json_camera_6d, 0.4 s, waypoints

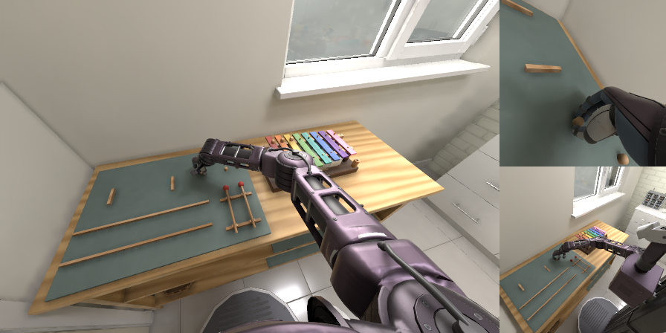R -198 27 696, -1 68 74, -72 -51 46, 12, tips 13 28 104, 20 52 105, 5 53 105, -8 34 55, -18 33 50. Base. Head -13 47. Camera 552, 0 -68 -73
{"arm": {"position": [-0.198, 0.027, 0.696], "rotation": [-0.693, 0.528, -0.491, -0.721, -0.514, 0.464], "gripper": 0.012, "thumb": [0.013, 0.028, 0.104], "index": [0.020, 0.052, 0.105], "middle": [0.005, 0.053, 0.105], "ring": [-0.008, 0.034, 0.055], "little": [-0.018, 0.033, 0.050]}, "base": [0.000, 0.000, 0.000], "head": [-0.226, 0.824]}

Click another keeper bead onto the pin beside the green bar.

{"arm": {"position": [-0.198, 0.016, 0.686], "rotation": [-0.693, 0.528, -0.491, -0.721, -0.514, 0.464], "gripper": 0.000, "thumb": [0.013, 0.033, 0.103], "index": [0.019, 0.048, 0.104], "middle": [0.005, 0.050, 0.104], "ring": [-0.008, 0.034, 0.052], "little": [-0.018, 0.033, 0.047]}, "base": [0.000, 0.000, 0.000], "head": [-0.225, 0.824]}
